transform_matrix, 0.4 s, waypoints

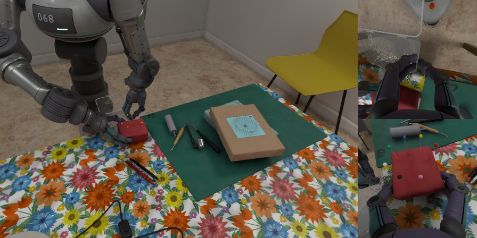R 279 237 17, -29 77 -58, 94 35 1, 59, tips 0 -35 96, 8 35 98, -8 35 96. L 192 227 0, 6 -20 -98, -63 75 -20, 0, tips 0 4 96, 8 -4 96, -8 -4 97. Camera 732 415 471, -76 -7 -64, -15 99 7
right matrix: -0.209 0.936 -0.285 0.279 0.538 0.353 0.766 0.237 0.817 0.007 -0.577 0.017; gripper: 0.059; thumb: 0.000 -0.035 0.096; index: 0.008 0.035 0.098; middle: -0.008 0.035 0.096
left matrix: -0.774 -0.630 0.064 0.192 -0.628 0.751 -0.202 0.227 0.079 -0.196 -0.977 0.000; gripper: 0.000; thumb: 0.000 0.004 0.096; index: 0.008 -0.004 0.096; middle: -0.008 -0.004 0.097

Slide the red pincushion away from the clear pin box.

right matrix: -0.210 0.934 -0.288 0.278 0.537 0.356 0.765 0.237 0.817 0.006 -0.577 0.016; gripper: 0.044; thumb: 0.000 -0.030 0.097; middle: -0.008 0.027 0.096
left matrix: -0.774 -0.629 0.064 0.191 -0.628 0.752 -0.202 0.228 0.079 -0.197 -0.977 0.000; thumb: 0.000 -0.009 0.089; index: 0.008 0.009 0.089; middle: -0.008 0.011 0.089
